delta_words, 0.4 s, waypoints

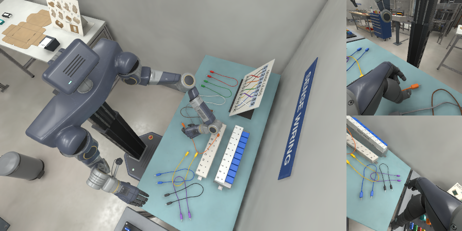R -300 988 71, 0 100 0, 90 0 -43, 96, tips 15 -12 123, 21 106 124, 4 106 125, -13 107 122, -28 104 102. L -50 1172 481, -32 77 55, 87 0 50, 15, tips 15 -26 124, 15 -68 125, 7 -43 74, -10 -40 66, -21 -39 60. Base. Camera 1222, -11 89 44, 99 12 0

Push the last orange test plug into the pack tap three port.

R tipaway 0 L left 6 down 5 away 11 cw 1t500500500i500500500m500500500r500500500l500500500
